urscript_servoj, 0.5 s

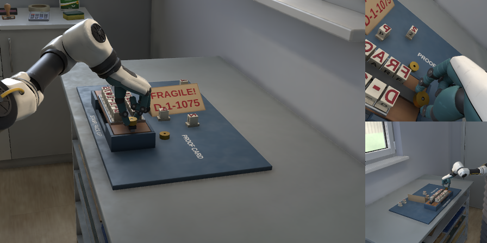R joints -20 38 125 4 -80 62, 345 -403 85, 0 0 -100, 77 -64 0, 5, tips 4 31 125, 27 58 126, 7 45 69, -10 42 61, -22 40 56. Torso joints 412. Base. Camera -491 -1035 548, 79 46 -41, 53 -85 5
servoj([-0.3411, 0.6681, 2.1790, 0.0628, -1.3895, 1.0755])
rq_move(241)
set_thumb([0.004, 0.031, 0.125])
set_index([0.027, 0.058, 0.126])
set_middle([0.007, 0.045, 0.069])
set_ring([-0.010, 0.042, 0.061])
set_little([-0.022, 0.040, 0.056])
set_torso([0.412])
set_base([0.000, 0.000, 0.0000])

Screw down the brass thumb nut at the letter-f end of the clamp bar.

servoj([-0.3403, 0.6661, 2.1780, 0.0620, -1.3905, 1.0740])
rq_move(212)
set_thumb([0.010, 0.024, 0.124])
set_index([0.022, 0.067, 0.125])
set_ring([-0.010, 0.042, 0.062])
set_little([-0.021, 0.040, 0.055])
set_base([0.000, 0.000, 0.0001])
